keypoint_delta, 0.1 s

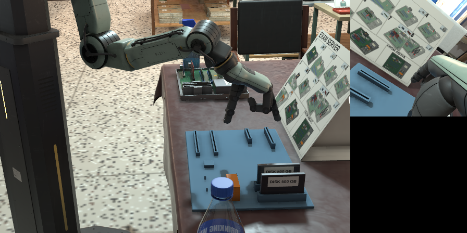R 198 506 1153, 4 100 2, 100 -4 -3, 79, tips 20 -11 148, 19 122 149, 8 52 90, -13 48 80. Base. Camera 1398, -1 40 92, 100 2 0

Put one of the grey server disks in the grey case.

R511502451499500497499501500t500500500i500500500m500500500r500500500 B500500500
